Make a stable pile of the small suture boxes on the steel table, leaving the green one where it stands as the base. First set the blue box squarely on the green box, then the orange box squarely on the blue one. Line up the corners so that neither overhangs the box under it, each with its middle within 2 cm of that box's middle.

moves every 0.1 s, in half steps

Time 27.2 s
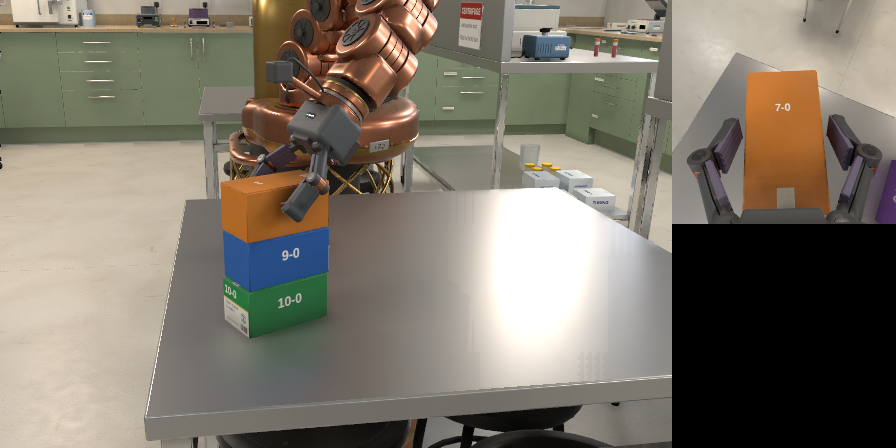C518 R482557442444572459441500581085e518486522

hold
hold
R505480506
R513456511
R526432519
R537424528
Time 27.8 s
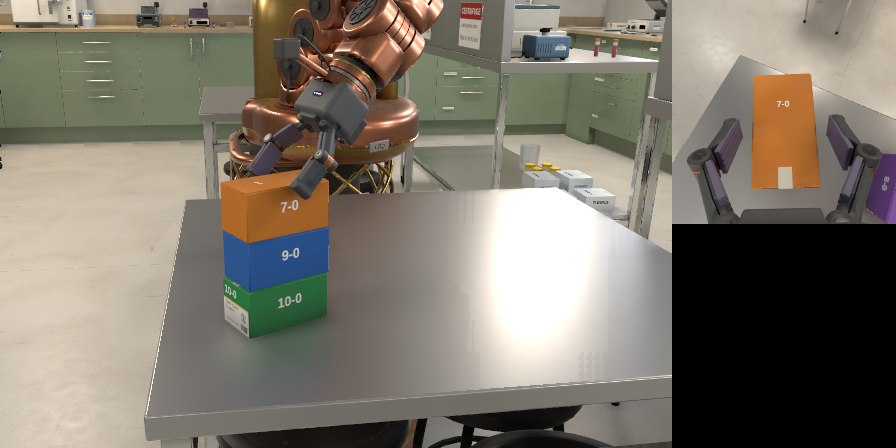C518 R485549444444572459441500581085e518479525

R550420535
R557430540
R553448541
R544464533
R524480517
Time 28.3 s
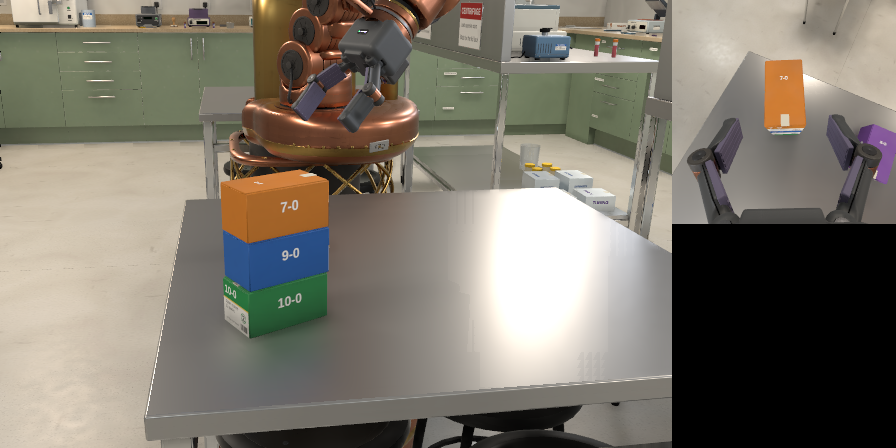C518 R498533454444572459441500581085e522464534

hold
R500500500
R500500500
hold
hold
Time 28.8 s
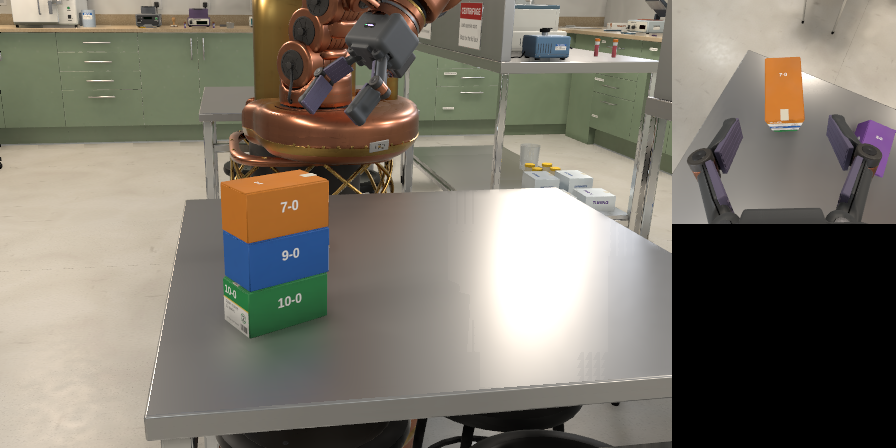C518 R499532455444572459441500581085e523464534

hold
hold
hold
hold
hold
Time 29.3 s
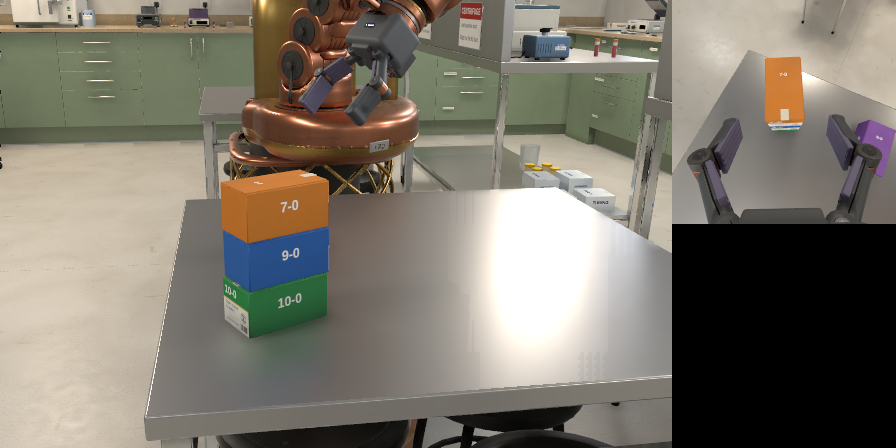C518 R499532455444572459441500581085e523464534

done
